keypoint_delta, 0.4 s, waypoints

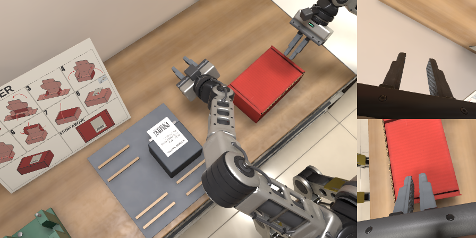R 351 918 602, -44 80 -41, -69 -1 72, 10. L 17 911 553, -48 45 76, -74 26 -62, 35. Camera 1059, 1 92 39, 100 -1 0

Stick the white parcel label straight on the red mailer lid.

R521503528486493501500493486 L502508507440483405418531427
